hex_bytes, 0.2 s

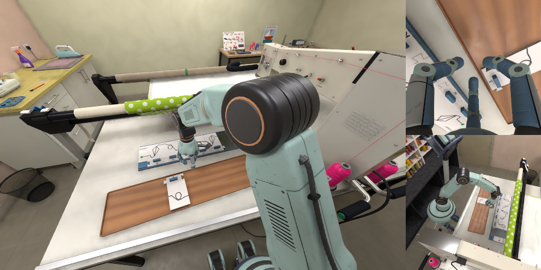R -59 554 380, 5 99 -12, -62 -7 -78, 35, tips 0 -26 147, 22 13 147, -22 13 147. Base. Head -14 44. Camera 630, 0 70 72, 100 0 0

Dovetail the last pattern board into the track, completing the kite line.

7B999B82279985E36BC0F800800800800800800800800800800800800800800
